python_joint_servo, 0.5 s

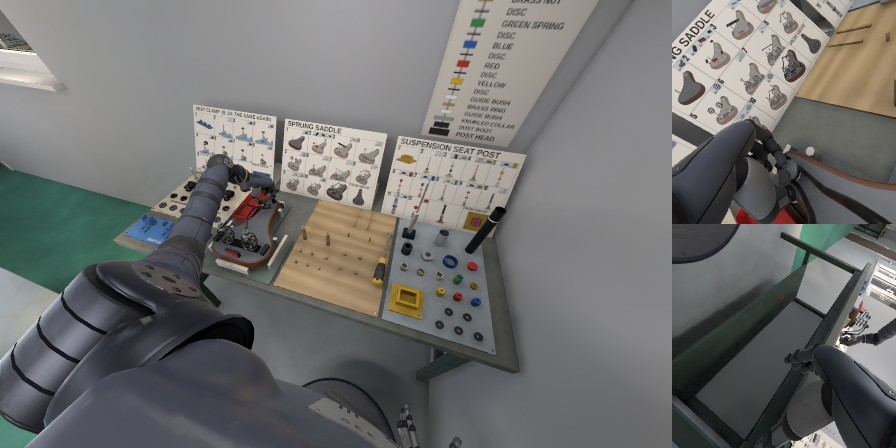R joints -50 12 -5 99 125 -31 135, 229 -164 702, 95 -2 -30, -5 98 -22, 96, tips 15 -12 123, 21 106 124, 4 106 125, -13 107 122, -28 104 102. L joints 20 46 15 61 62 -72 -50, 520 593 863, 0 1 -100, -96 28 0, 0, tips 17 -35 106, 19 -56 108, 7 -44 67, -9 -40 59, -21 -40 54. Torso joints 740. Head 32 49. Camera 116 41 1449, 56 35 -75, 52 -85 0
right.servo_j([-0.870, 0.207, -0.088, 1.734, 2.186, -0.546, 2.348])
right.gripper.move(0.096)
right.move_thumb(0.015, -0.012, 0.123)
right.move_index(0.021, 0.106, 0.124)
right.move_middle(0.004, 0.106, 0.125)
right.move_ring(-0.013, 0.107, 0.122)
right.move_little(-0.028, 0.104, 0.102)
left.servo_j([0.349, 0.806, 0.265, 1.060, 1.084, -1.260, -0.874])
left.gripper.move(0.000)
left.move_thumb(0.017, -0.035, 0.106)
left.move_index(0.019, -0.056, 0.108)
left.move_middle(0.007, -0.044, 0.067)
left.move_ring(-0.009, -0.040, 0.059)
left.move_little(-0.021, -0.040, 0.054)
torso.move(0.740)
head.move(0.551, 0.849)

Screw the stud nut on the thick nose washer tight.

right.servo_j([-0.872, 0.206, -0.087, 1.735, 2.187, -0.547, 2.347])
left.servo_j([0.555, 0.840, 0.143, 0.783, 1.207, -1.421, -1.326])
left.gripper.move(0.001)
left.move_thumb(0.017, -0.033, 0.106)
left.move_index(0.019, -0.057, 0.108)
left.move_middle(0.007, -0.044, 0.066)
left.move_ring(-0.010, -0.040, 0.059)
